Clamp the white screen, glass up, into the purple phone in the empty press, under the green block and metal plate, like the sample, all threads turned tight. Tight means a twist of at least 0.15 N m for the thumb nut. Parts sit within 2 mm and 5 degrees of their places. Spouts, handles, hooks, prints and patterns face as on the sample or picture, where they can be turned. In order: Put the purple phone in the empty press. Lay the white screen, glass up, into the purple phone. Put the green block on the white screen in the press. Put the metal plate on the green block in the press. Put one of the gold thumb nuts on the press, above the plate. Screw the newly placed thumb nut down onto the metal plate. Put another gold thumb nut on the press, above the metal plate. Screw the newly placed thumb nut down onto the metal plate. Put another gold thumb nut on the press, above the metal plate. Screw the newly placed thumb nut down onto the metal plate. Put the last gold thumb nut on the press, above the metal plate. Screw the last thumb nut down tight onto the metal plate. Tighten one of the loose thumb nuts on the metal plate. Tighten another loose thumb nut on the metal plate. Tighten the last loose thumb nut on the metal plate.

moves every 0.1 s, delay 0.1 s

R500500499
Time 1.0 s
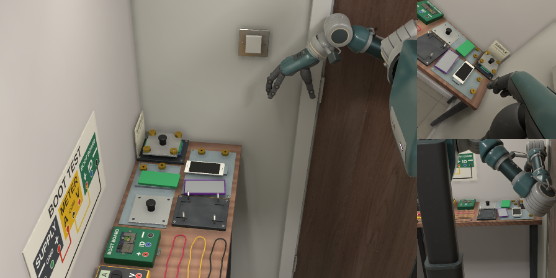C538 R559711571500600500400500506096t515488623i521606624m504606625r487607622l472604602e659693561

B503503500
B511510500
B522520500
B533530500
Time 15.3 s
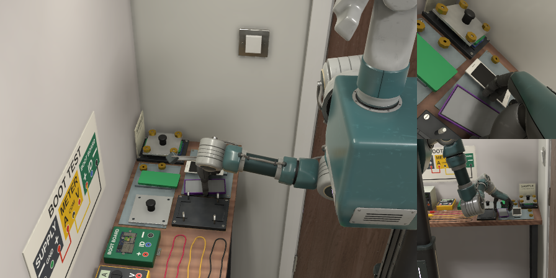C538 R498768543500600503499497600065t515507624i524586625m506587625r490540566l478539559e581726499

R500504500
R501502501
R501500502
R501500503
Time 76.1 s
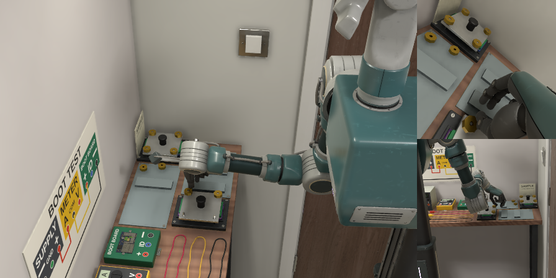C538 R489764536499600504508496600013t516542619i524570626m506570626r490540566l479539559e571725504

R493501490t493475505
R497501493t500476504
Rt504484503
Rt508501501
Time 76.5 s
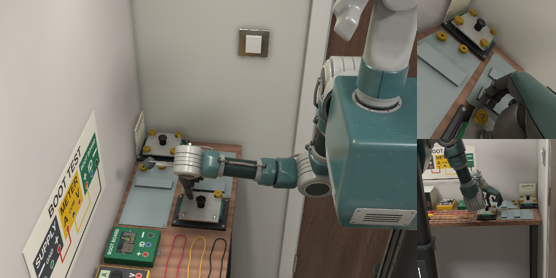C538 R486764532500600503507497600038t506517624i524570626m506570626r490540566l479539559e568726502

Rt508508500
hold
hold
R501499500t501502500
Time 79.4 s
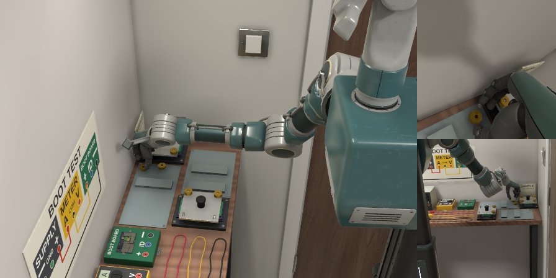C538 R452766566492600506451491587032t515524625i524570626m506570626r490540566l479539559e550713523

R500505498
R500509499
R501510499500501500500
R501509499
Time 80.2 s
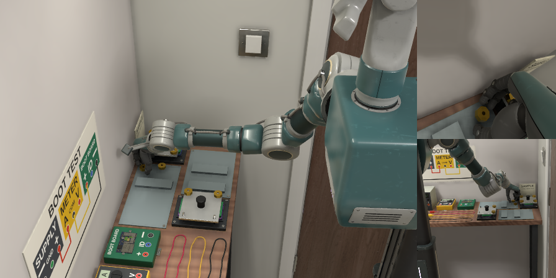C538 R451772566494600505452493587031t515524624i524570626m506570626r490540566l479539559e548714522

hold
hold
R501500499499500498500t500505500i500494500m500494500
hold
R501499500499500498500t500505500i500494500m500494500
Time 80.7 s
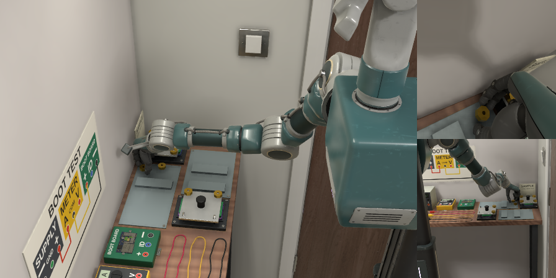C538 R451772565495600503452495587026t515526625i524567626m506567626r490540566l479539559e547713522

R501499500t500505500i500494500m500494500
Rt500505500i500494500m500494500
Rt500501499i500498499m500499499
Rt501506498i499498498m500498498r500500499
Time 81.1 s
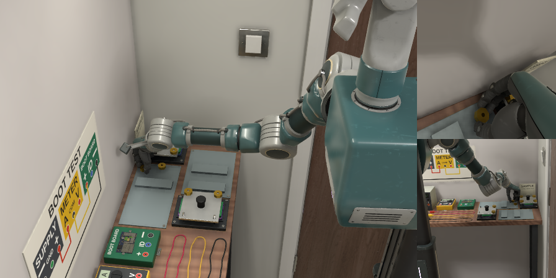C538 R451772566496600503451496587018t515528625i524562626m507561626r490540566l479539559e546713522

Rt501511497i499496498m500497498r500500497l500500497
Rl501500497
R501495498t501509498r500500497
R502490497r500500497l501501498
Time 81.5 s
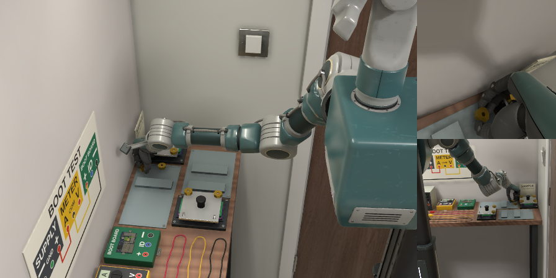C538 R451772566496600503451496587017t515530624i524562625m507562625r490540563l479539557e547713522

R506485491l500500498
R512484483r500500497l500500498
R519487471500501500500r500500497l500500498e521507499
R524490462e525509495
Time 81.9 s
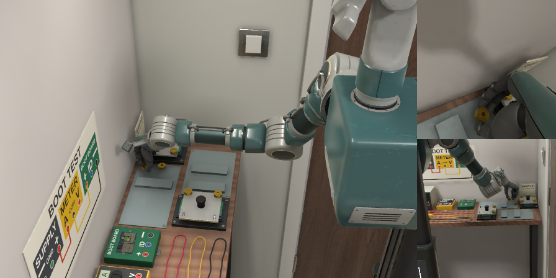C538 R454766561496600503452495587017t515530624i524562625m507562625r490540560l479540554e550714522

R526493457500501500500r500501497l500501498e526511491
R527493456500501500500e526511489
R528493455e524510488
R528493455500501500500r499501499l500501499e523509486
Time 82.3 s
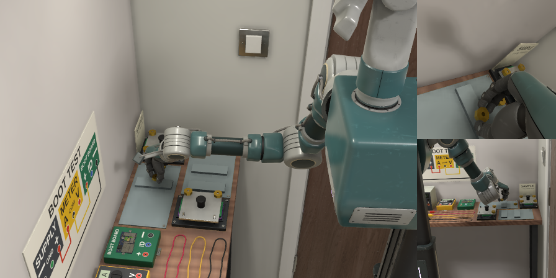C538 R464764543495600503453495588017t515530624i524562625m507562625r490541557l479541552e561718519

R528494455e522509485
R528494456500501499500e520508484
R527494457500501499500r500502499e519507484
R526493458e517506484
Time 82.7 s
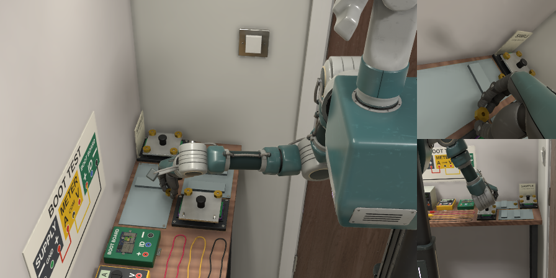C538 R476761523496600504454495589017t515530624i524562625m507562625r490542556l478542551e573723510

R523495463499501500500e515505486
R518497471
R511501483
R506505491
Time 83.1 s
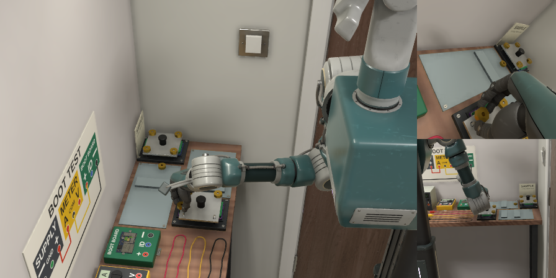C538 R483760511495600503455495589017t515530624i524562625m507562625r490543556l478542551e577724506

hold
hold
hold
R500501499
R500503499
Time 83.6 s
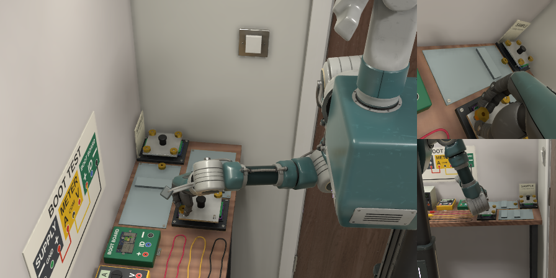C538 R483761510496600503455496589017t515530624i524562625m507562625r490543556l478542551e578725505

R501504499
R501504499500501500500
R501504499
R500503499
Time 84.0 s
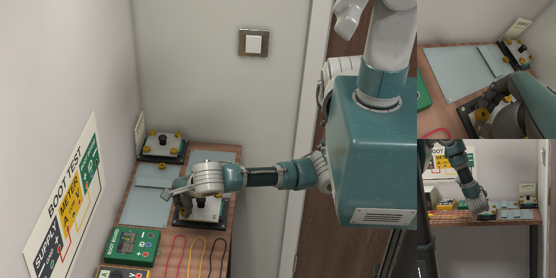C538 R483763510496600503456496590017t515530624i524562625m507562625r490543556l478542551e578725504

R501502499
hold
hold
hold
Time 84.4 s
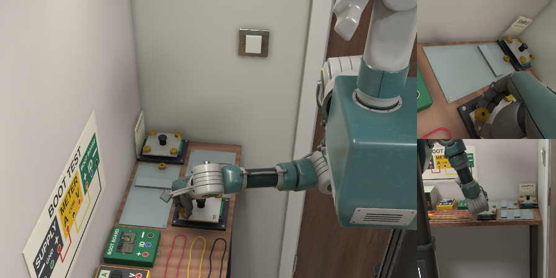C538 R483764510496600503456496590018t515530624i524562625m507562625r490543556l478542551e578725504

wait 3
R500499498
hold
hold
R500500498t500504499i500497499m500498499
Rt501500500i500499500m500499500
R498500501500500499500t500499500i500501500m500501500
R495499504500500498500t500498500i500502500m500502500
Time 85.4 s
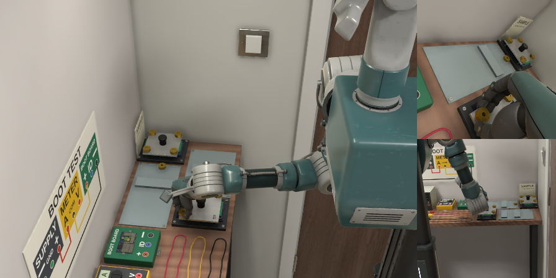C538 R483764510496600503456496590019t515529624i524563626m507563626r490543556l478542551e578725504

R489499504500500498500t500498500i500503500m500503500
R485499504t501499500i500504500m500503500
R485500508t502499499i500506500m500506500r500498504l500499501
R489500513501500500500t502501499i500504500r500499503l501498505
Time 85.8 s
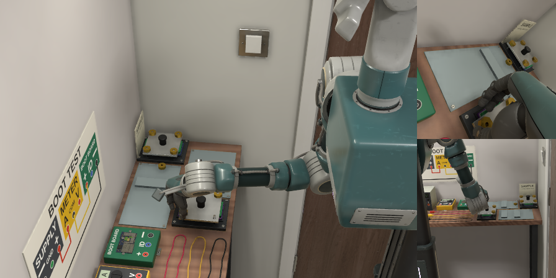C538 R478764512498600502456497590031t514521625i524567625m507567625r490543556l478541551e572725504

R498500517r500498507l500499504
R507499516t500504499r500499504l500499503
R515500511t498505499r500500504l500500502
R520500505t493505499r500500502
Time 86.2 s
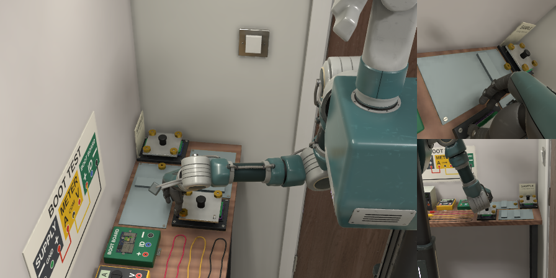C538 R477764517498600503456496590034t524521624i524569626m507570625r490541562l478540556e572724506

R521500496t490501500r500500502l501500502e516498505
R518500487t487494502r500500502
R508501480t490489503r500500502l500500502
R497501478t494485503r500499501
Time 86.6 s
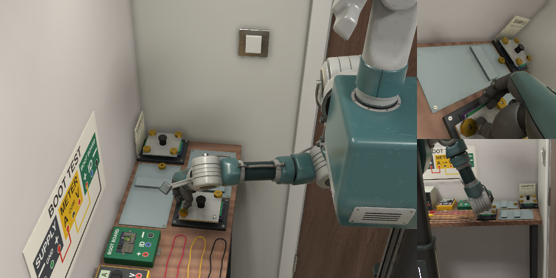C538 R484764517498600503456496590022t513533622i524569626m507570625r490541565l479540558e578724508

R487501485t499487502r500499501
R483501493t504491501l501499501
R484500504t505496501
R489500511t505500500
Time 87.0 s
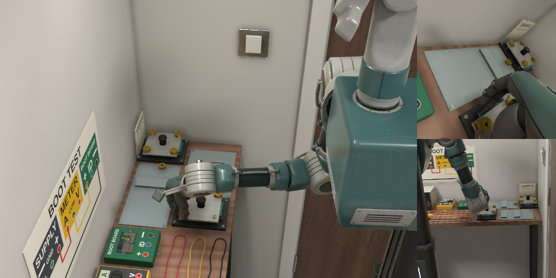C538 R478764512498600503456496590040t510515625i524569626m507570625r490540566l479539560e572725504

R497500516t505503500
R505500517t503507499
R514500513t500509499
R520500507t495511499
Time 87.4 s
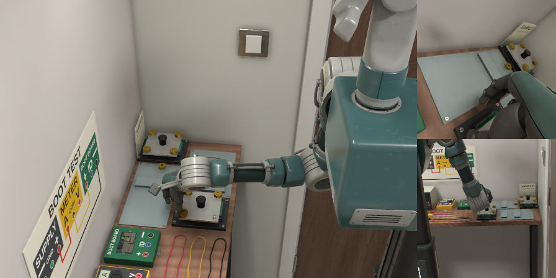C538 R477764517498600503456497590041t523514625i524569626m507570625r490540566l479539560e572725506

R521501498t492510499
R519501492t487508499e513498502
R513501487t483505500
R507501485t480499501
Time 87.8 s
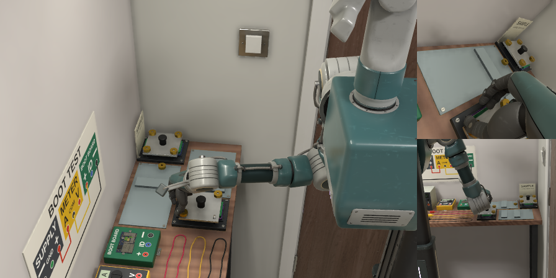C538 R481764515497600503456496590026t533529622i524569626m507570625r490540566l479539560e577724506

R498501488t477495501
R491500494t477497500
R486501504t480500498
R487501511
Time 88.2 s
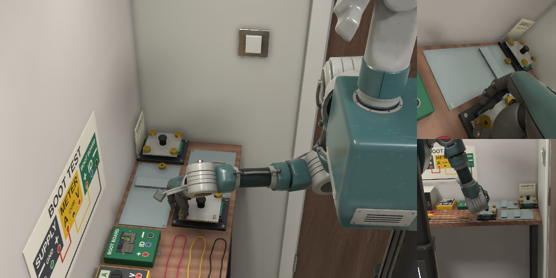C538 R480764511498600503456496590034t511521624i524569626m507570625r490540566l479539560e575725504

R494501517t492506498
R503500520t497513498
R512500518t499519498
R518501514t499526498
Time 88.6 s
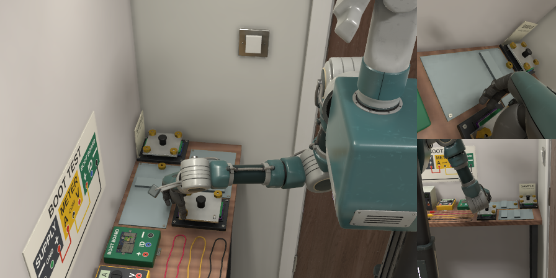C538 R477764515498600502456498590050t510505624i524569626m507570625r490540566l479539560e572725505

R519501507t498531497
R514500498t503532496
R507500485t507510499
R500500480t507494502e497502494
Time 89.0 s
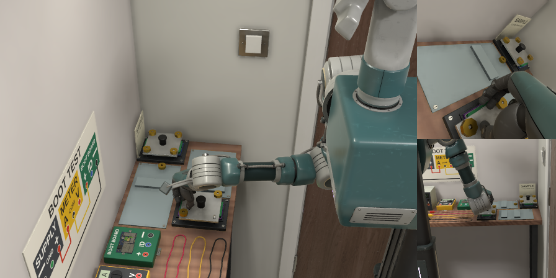C538 R484765516498600503456497590019t509536621i524569626m507570625r490540566l479539560e579724506

R492499483t506489503
R485499489t509487504
R481500497t512492503
R482501507t512499501
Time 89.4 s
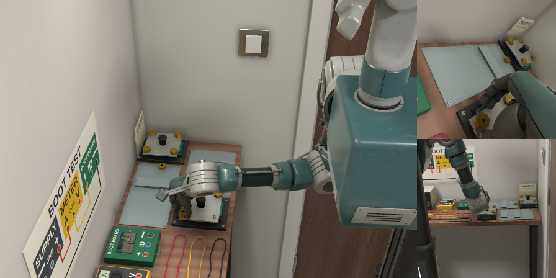C538 R481764512498600503456496590035t511520625i524569626m507570625r490540566l479539560e575725504

R491501515t507502500
R501500517t501503499
R511499514t496504499
R516499510t493506499
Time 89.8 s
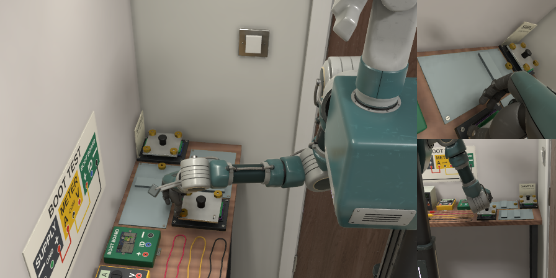C538 R477765518498600503456496590032t524522624i524569626m507570625r490540566l479539560e573724506

R515496506
R510493504t488497501
R504493501t491495501
Rt496496500
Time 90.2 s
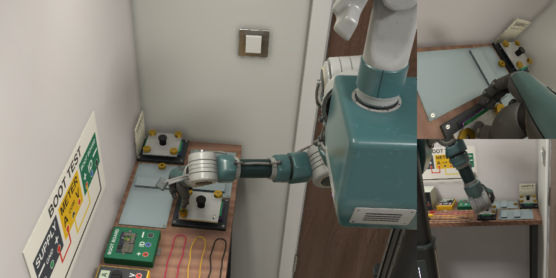C538 R481763520498600503456496590029t514526624i524569626m507570625r490540566l479539560e576724508

Rt501498500
Rt503499500
R501500496t503500500
R502503483t502500500e498502495
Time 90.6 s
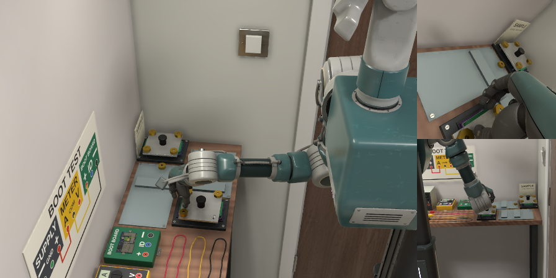C538 R481762520498600503456496590031t514524624i524569626m507570625r490540566l479539560e576724508

R501506470499500499500
R494506473
R487504483t507485504
R484503496t510478506
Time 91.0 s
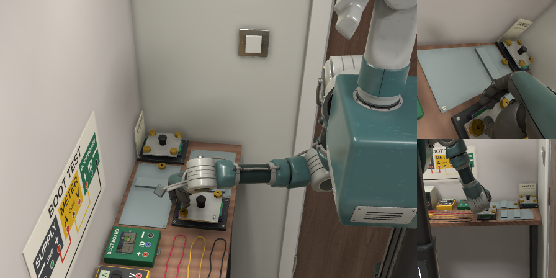C538 R480763514499600503456497590014t506541619i524569626m507570625r490540566l479539560e574725505

R489504505t512474506
R500504514t508477504
R509500516t501496501
R517499510t497506499
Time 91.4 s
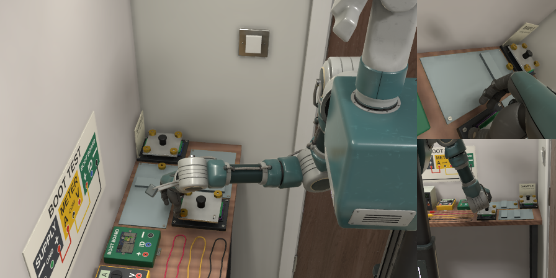C538 R476764516500600502455498590040t520515625i524569626m507570625r490540566l479539560e570725505

R519500501t493510499
R518500492t487508499
R515500487t483503500e509500498
R508500484t480498500e500501496
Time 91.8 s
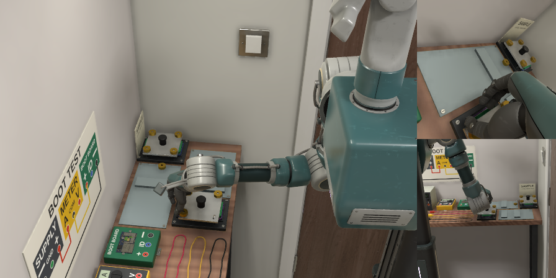C538 R481764515498600502456497590025t531530623i524569626m507570625r490540566l479539560e576724506

R500500485t478493501
R492500491t476491501
R487500500t479495499
R486501510t487499498
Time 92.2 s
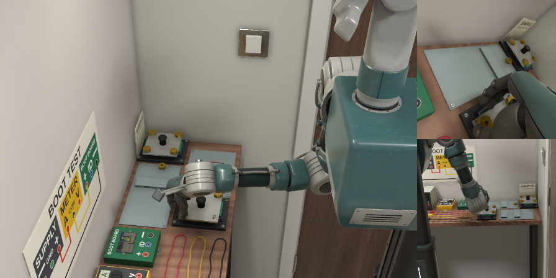C538 R479764511499600502456498590033t512522625i524569626m507570625r490540566l479539560e574725504

R491501516
R501500519t497509498
R510500518t500516499
R517500513t499523498
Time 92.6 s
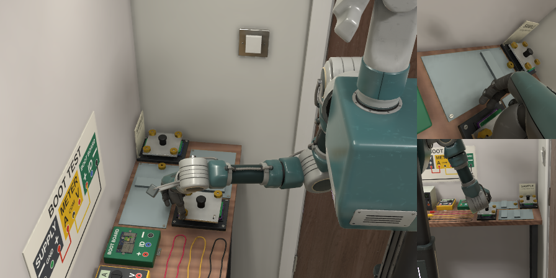C538 R477764515499600501456499590049t510506624i524569626m507570625r490540566l479539560e571725505

R520500506t496527497
R516500498t494532496
R507500490t500530496e505500498
R497500483t504516497e495502495
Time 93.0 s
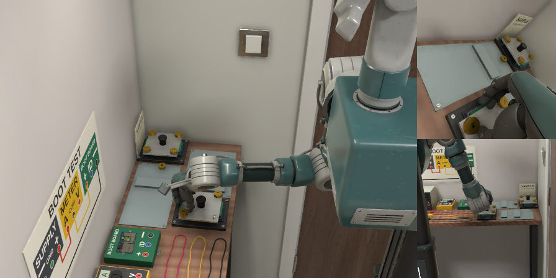C538 R484765516499600502456498590023t507532622i524569626m507570625r490540566l479539560e578724506

R489499483t505507499
R482499490t507501501
R479498498t513497503
R479494507t518495504
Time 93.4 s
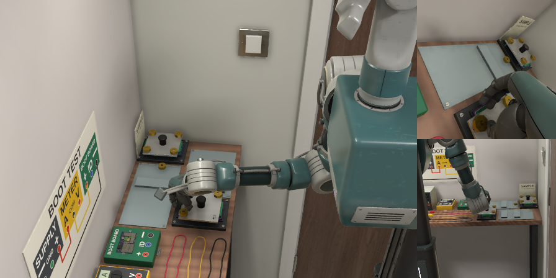C538 R481765514500600503456497590018t496537619i524569626m507570625r490540566l479539560e574725504

R484492514t523493505
R500492515t522489504
R519496514t505491502
R528499500t497493501
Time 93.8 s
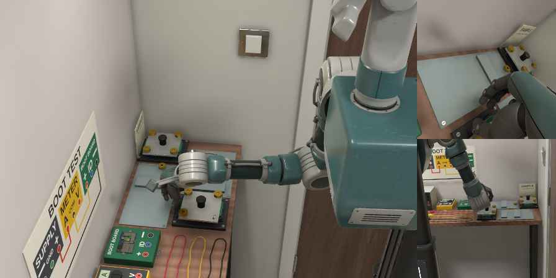C538 R477762518500600502455498589025t520530624i524569626m507570625r490540566l479539560e571724507

R525499485e520499498
R509500474t495495501e504503492
R494501472t497491501
R490500482
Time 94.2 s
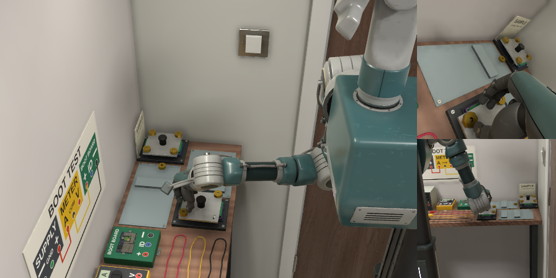C538 R484762513499600502456497590029t515526624i524569626m507570625r490540566l479539560e578724506

Rt500498500
R501500499t501500500
Rt501501500
hold
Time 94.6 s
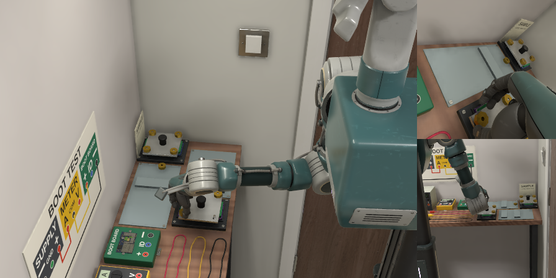C538 R482762510499600502456498590032t515523624i524569626m507570625r490540566l479539560e575725504

hold
R500500499
R501501499
hold
hold
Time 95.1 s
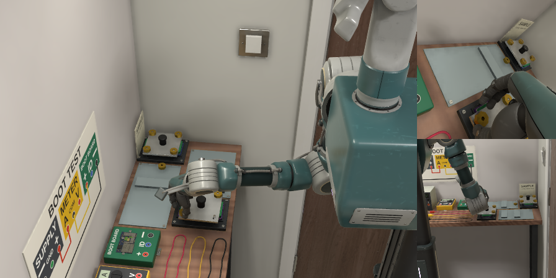C538 R482763510499600502456498590031t515523624i524569626m507570625r490540566l479539560e575725504

hold
R504500500500477501500
R506501500499454501500e531472558
R507501501499442501500e528458576
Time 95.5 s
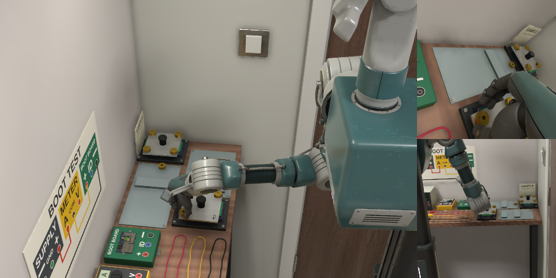C538 R482763510499600502439498579031t515523624i524569626m507570625r490540566l479539560e578724507

R503502499499442501500e512448577
R500502497500441501500
R499501497499442500500
R500500498499450500500
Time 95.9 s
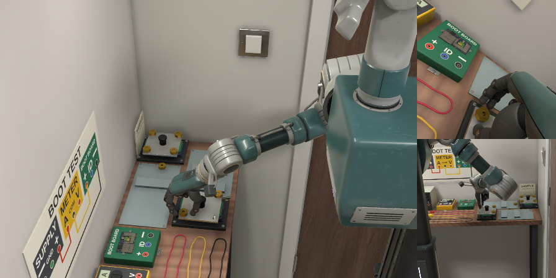C538 R484764510499600501400498509031t515523624i524569626m507570625r490540566l479539560e585705536

R500498500499458500500
R501498499499463500500
R500498502499476501500e475467517
R500499502500490501500
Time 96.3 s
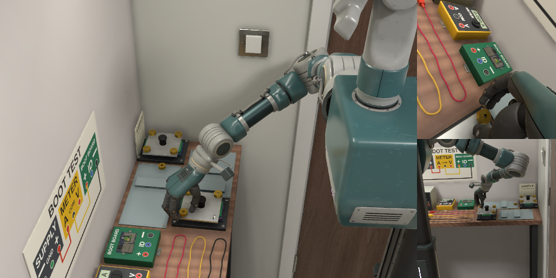C538 R483764510500600500412500453031t515523624i524569626m507570625r490540566l479539560e572683554

R502499500
hold
hold
hold
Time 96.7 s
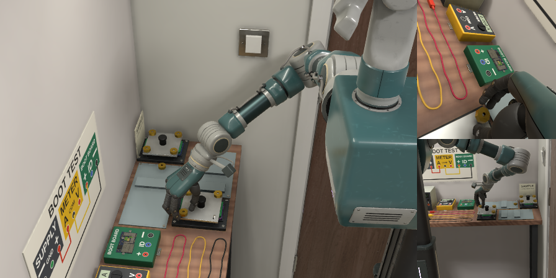C538 R484764510499600500414499449031t515523624i524569626m507570625r490540566l479539560e569679556

R500500499499499500500t500504500i500495500m500495500
R500500500t500505500
Ri500494500m500494500
Rt500504500i500494500m500494500
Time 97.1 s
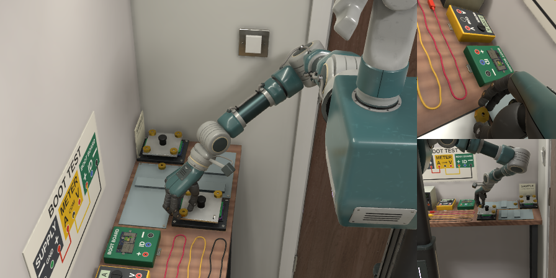C538 R483764511499600499414499449023t515527624i524565626m507566626r490540566l479539560e569679556

Rt500504500i500494500m500494500
R502499498500502500500t500504500i499499500m500494500
R502500498500513500500t500502499i499497499m500498499e515515493
R502500498500526500500t501506498i499495498m499497498r500500498l500501499
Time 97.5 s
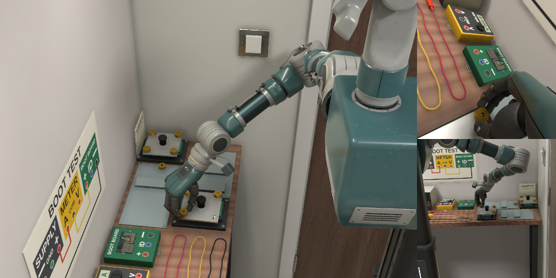C538 R483764511499600499413499451018t515529625i524563626m507561626r490540566l479539560e569679556

R502500498500535500500t502511497i499493498m499496497r500500497l500500497
R501500499501539500500t503512497m499494497l501500497
R501500499501541500500i499493498r500500497l501500497
R501500499501542500500r500500497l501501497
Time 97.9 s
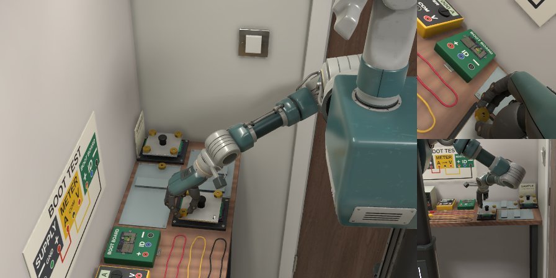C538 R483764510499600499400499504016t514530624i524562626m506561625r490540563l479539557e582699543

R501500499500542500500r500500497
R501500499500542500500r500500497l500500498
R501500499501542500500r500500497l500500498
R500500499501542500500
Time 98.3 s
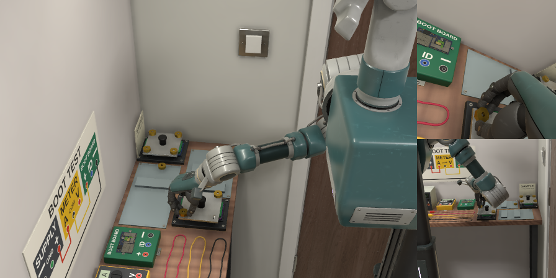C538 R483764510498600499415498553016t515530624i524562626m506561625r490540560l479540554e586713526

R500500499501542499500
R500500499501541499500r500501498l500501499e476522451
R500500498501531500500
R500500498501516500500
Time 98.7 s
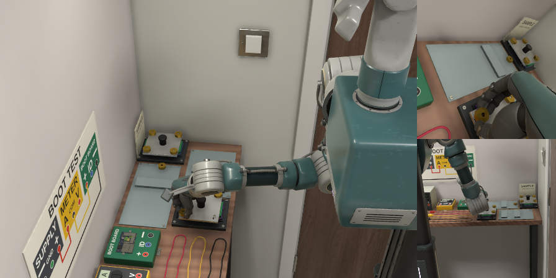C538 R483764511498600501458498591016t515530624i524561626m506560625r491540557l479540552e579725504

Rm500496499r499501499l500501499
hold
Rt502510498r499502499
R500499499t502511497m500495498
R500498499t502508498i499494499m500497499
hold
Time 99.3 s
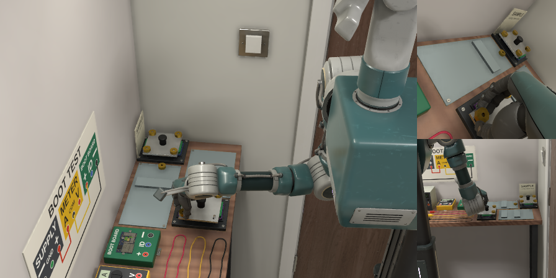C538 R483764511498600502465498594016t514530624i524561626m506560625r490542556l478542551e576726500

R500497498
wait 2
Rt502510498i499494498m500496498
Rt501505499i499497499m500498499
Rt500499500i500501500m500501500
hold
Rt500498500i500502500m500502500
Rt500498500i500502500m500502500
